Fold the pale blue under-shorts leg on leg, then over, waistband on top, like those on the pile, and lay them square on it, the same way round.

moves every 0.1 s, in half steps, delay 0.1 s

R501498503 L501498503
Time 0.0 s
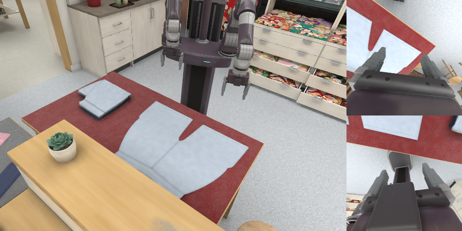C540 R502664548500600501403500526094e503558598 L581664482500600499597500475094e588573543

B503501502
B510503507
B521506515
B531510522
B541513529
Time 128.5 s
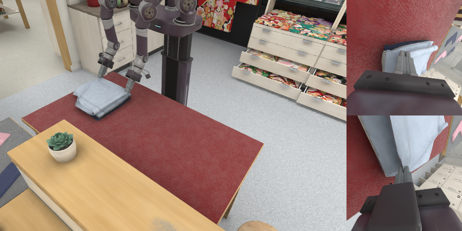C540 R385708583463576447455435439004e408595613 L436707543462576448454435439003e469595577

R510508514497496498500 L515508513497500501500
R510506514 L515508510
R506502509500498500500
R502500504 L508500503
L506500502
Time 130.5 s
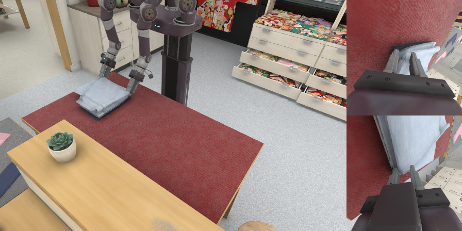C540 R389710587466575444455434439032e406598617 L440709547462576447455435439032e469597580

R510490514504500498500 L510490514504500498500
R514486519505500496500e491482496 L515486520505500496500e491478506
R515484520508500496503 L517484521506500495503
R515478520511502495500 L515478520509500494500
R516472519512502496506 L516472519512500493505
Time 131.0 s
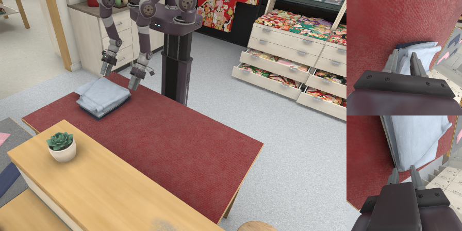C540 R391707591469579447453439436035e404594617 L442707551464579450453439436035e468593581

R514462515512502496500 L513460513510500492500
R510454510511502498510 L509454508509500494510
R503446502509502497500 L503446502508500496500
R499442497509502497510 L501442498508500496510
R497438493508504498500 L496438495506500495500
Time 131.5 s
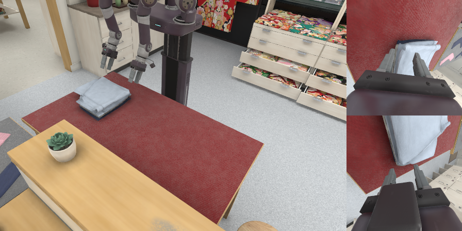C540 R393696593471585456449447432060e406580614 L444695554468585458450447431059e470579581

R497434491507502500510 L494434491503500495510
R493434488504502501500 L493434488502498497500
R492434487503500499510 L490434486504498498510
R490436486504500498500 L490436486504500498500
R490438483504500498514 L490438486504500498514
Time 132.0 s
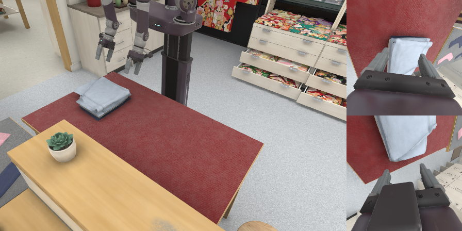C540 R391679591471587461448451430081e410561614 L442678551472588461448452429080e473562578

R491442484 L490442486501500498500
R493446485 L490446486
R493452488 L492454487
R494460491 L493460488
R494468491 L496470492
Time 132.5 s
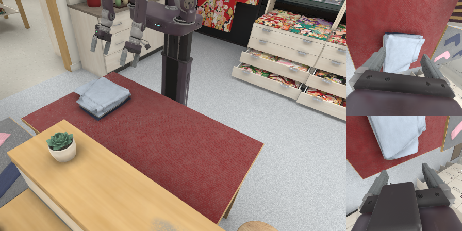C540 R389665587471588462447453429094e415546617 L440664548472588462448453429094e475548576

R497478493 L496478495
R499488497 L499488497
hold
R502498501 L502498501
hold
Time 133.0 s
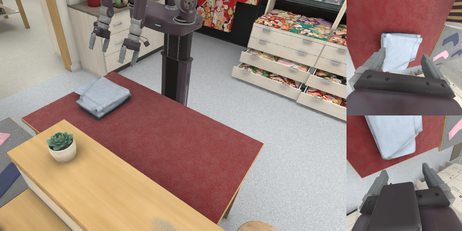C540 R388661586471588462447453429094e416542618 L439660546472588462448453429094e476544576

hold
hold
hold
hold
hold
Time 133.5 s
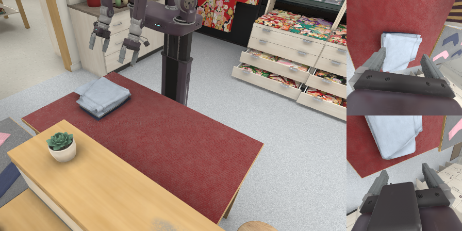C540 R388661586471588462447453429094e416542618 L439660546473588462448453429094e476544576

hold
hold
hold
hold
hold
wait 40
done
